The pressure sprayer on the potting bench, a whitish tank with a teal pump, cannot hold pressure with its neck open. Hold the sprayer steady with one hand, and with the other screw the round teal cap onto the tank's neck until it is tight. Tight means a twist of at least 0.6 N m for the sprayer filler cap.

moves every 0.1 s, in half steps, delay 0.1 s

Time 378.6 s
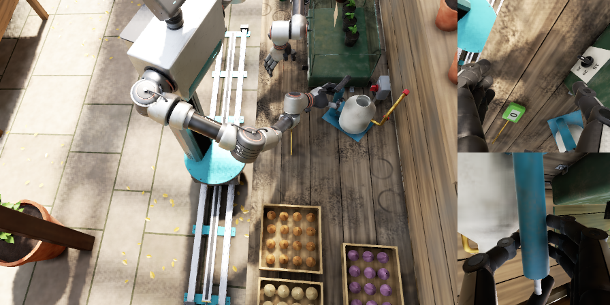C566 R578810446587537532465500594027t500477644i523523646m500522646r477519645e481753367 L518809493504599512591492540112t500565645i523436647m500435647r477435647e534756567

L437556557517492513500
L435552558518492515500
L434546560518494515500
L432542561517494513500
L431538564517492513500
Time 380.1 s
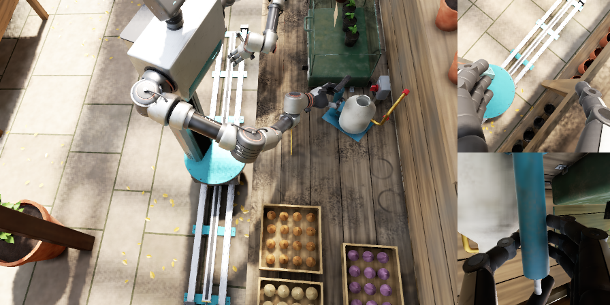C566 R578810446587537532465500594027t500477644i523523646m500522646r477519645e481753367 L473835533473585544585500552116t500568645i523434646m500434647r477434647e517764582

hold
Rt500515496i500491498m500491498r500493498 L497504503499500503500
Rt500501500i500499500m500499500r500499500 L492508507499500504500
Rt500499500i500501500m500501500r500501500 L486508509500498506500
Rt500499500i500502500m500501500r500501500 L484510510501498508500
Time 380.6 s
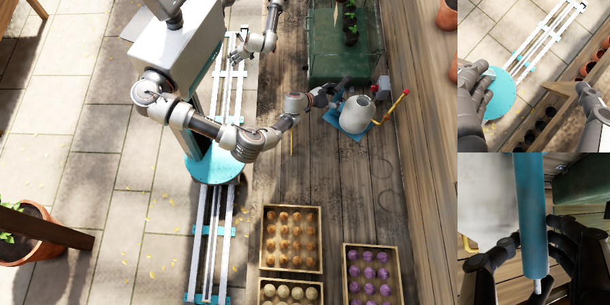C566 R578810446587537532465500594030t500475644i523524646m500523646r477520646e481753367 L472836534471585544585502552116t500568645i523434646m500434647r477434647e517763583

R500500500t500499500i500502500m500502500r500502500 L483512512499498509500
R497500499t500498500i500503500m500502500r500502500 L480514515498496511500
R480496492t500491500i500508500m500509500r500512500 L474516517498496511500
R461492484t500484500i500513500m500514500r500516500 L471518520498496511500
R438486472497498499500t500480500i500517500m500518500r500520500 L467518522496494514500
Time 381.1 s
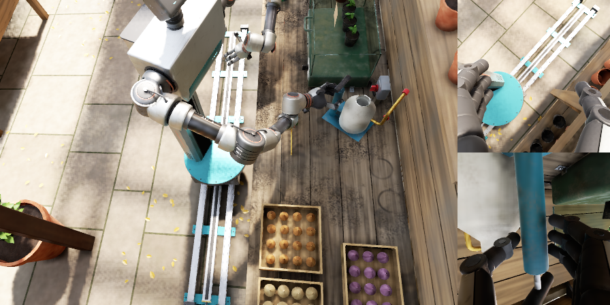C566 R575809445587537532465500594041t500470645i523530646m500529647r477528646e481752365 L466840538461582542583511555116t500568645i523434646m500434647r477434646e514762586

R422484463t500480500i500519500m500519500r500520500e473472437 L467518522496494514500
R413484455498496501500t500480500i500519500m500519500r500520500e466468431 L467518522496494514500
R409486450499496503500t500480500i500519500m500518500r500519500e456472426 L465518522496494514500
R406488447497496503500t500484500i500516500m500517500r500516500e442492422 L465518522496492512500
R407490443497496503500t500487500i500511500r500511500e428504419 L465518522494492513500
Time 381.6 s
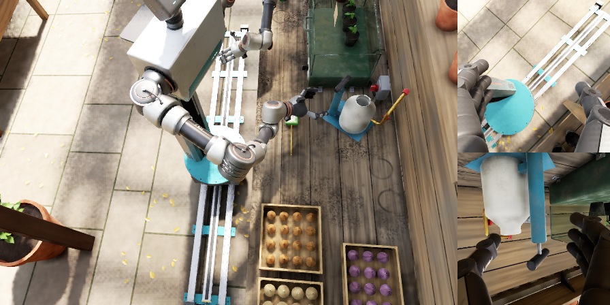C566 R552805434586538534463502593097t500442645i523558647m500557647r477557647e472745348 L456845544448577537577523559116t500568645i523434646m500434647r477434646e510759590

R408494440497494503500t500491500r500506500e423502423 L465518522493492511500
R410498440497494503500e414508426 L465518522495490510500
R412504439497494505500t500498500e405514431 L465518520493490511500
R412508439498494507500e393516433 L465518522492490509500
R412512439496494508500e392510442 L465516522492490507500
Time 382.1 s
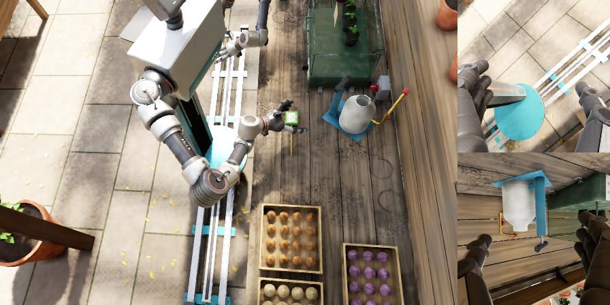C566 R525805416582544537458503591116t500432645i523566647m500566647r477566647e444748324 L445850550437573527568536564116t500568645i523434646m500434647r477434646e506755595

R410516440496494508500e384512450 L465518522492490507500
R412520439495494510500e385504459 L465520522491488505500
R414526440495496510500t500501500e383502466 L465518522491488505500
R415530442495496510500e386498475 L465520522492488503500
R415534442494494513500e392486481 L465522522492486501500
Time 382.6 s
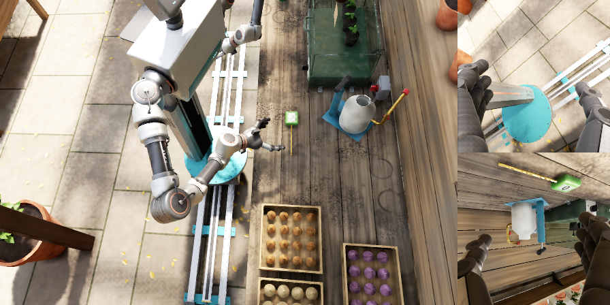C566 R503810401577551538454503589116t500432645i523566647m500566647r477566647e419749314 L437855556431571515560543567116t500568645i523434646m500434647r477434646e504753597

R416538444494494515500e393486490 L467522522491486499500
R416540446494496513500e396488497 L467522522491484497500
R417544448492496515500e404488503 L467524522490484495500
R419546449492496515500 L470526523491484492500
R421548453492496515500e421484510 L472528524492484490500
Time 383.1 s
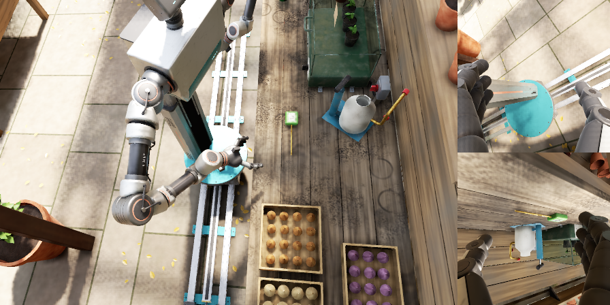C566 R479821386568563538450502586115t500433645i523566647m500566647r477566647e389746312 L427861561432573500551548571116t500568645i523434646m500434647r477434646e501752599

R419550454491496516500e427486514 L474530524492484488500
R419552454491498516500e431486515 L474530524493486485500
R420554455491498518500e444486515 L477532525496486482500
R420556457491498518500e453484516 L479532526495484480500
R422556457489498518500e460484513 L480532523497486480500
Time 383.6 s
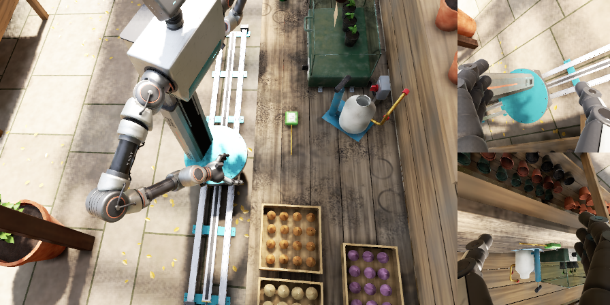C566 R456835373556575534447501585115t500433645i523566647m500566647r477566647e369741315 L420870567443581486547546576116t500568645i523434646m500434647r477434646e496755600

R423554460489498518500e468488511 L483530525499488479500e461512511
R426552462491498516500e476490510 L486530526501488477500e452508514
R424556462489498516500e480494509 L487528530502488476500
R422556463489498518500 L487526530504490475500
R420558462487498519500 L486524528506490475500
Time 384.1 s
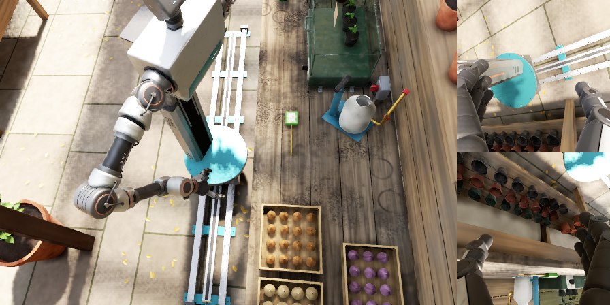C566 R435850362543586527445501583115t500433645i523566647m500566647r477566647e361738318 L417879574463591481546536581116t500568645i523434646m500434647r477434646e487759602

R420558462487498519500 L486522526507490477500
R418558462487498519500 L487518523507492477500
R418558464487500519500 L488514521508494478500
R416558465487500519500 L487510519507496483500
R416558465489498518500 L489508518507496483500
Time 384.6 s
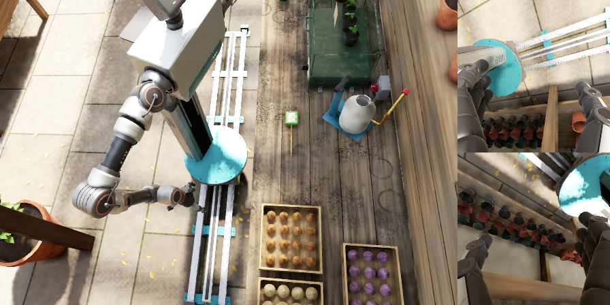C566 R412866351527595518444501583115t500433645i523566647m500566647r477566647e359739319 L413884581484598485546521586116t500568645i523434646m500434647r477434646e477765603

R422554469489498518500 L490506514508496485500
R430550473489500516500 L490506514506496487500
R437544477490500514500 L489504512505496490500
R447536480491498511500 L491502511505498490500
R461526484494498508500 L492500509506498492500
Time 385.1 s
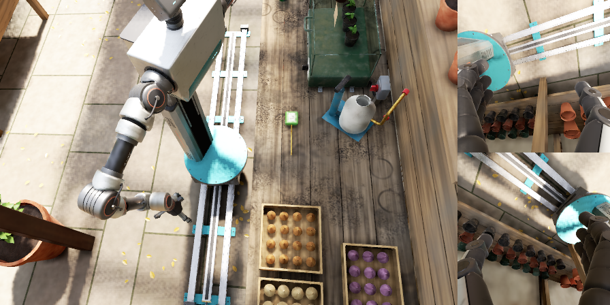C566 R392880343512599509442500582115t500433645i523566647m500566647r477566647e361744319 L411885585497599490545511589116t500568645i523434646m500434647r477434646e470767603

R471520489496500506500 L496500506504498494500
R484512495497500505500
R494504500499500503500 L498502501
hold
L500500500
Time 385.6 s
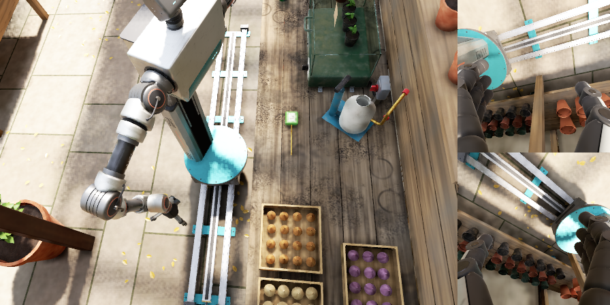C566 R387884341508599506442500581115t500433645i523566647m500566647r477566647e362746319 L410886586501600492544507589116t500568645i523434646m500434647r477434646e467768603

hold
B502495506
B507485517
B512472530
L500496494502500499500 B515460542
B518451552
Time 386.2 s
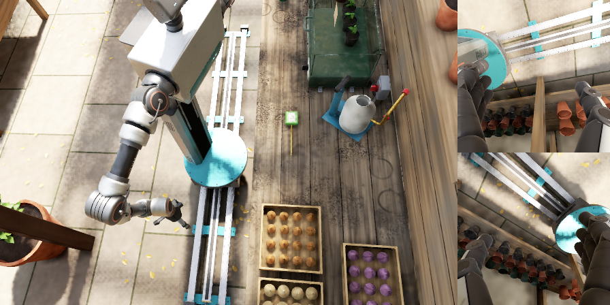C566 R393883334508600505438501579115t500433645i523566647m500566647r477566647e369746310 L404886580501600491540508591116t500568645i523434646m500434647r477434646e460768598

B518445559
B516442561
B513442560
B509446556
B506453549
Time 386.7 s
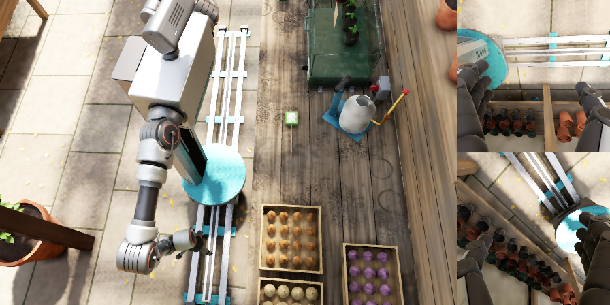C566 R419884301506599508423500563115t500433645i523566647m500566647r477566647e400746273 L376886543503600493519507598116t500568645i523434646m500434647r477434646e426768574

B504462539
B502474527
B500488513
hold
hold
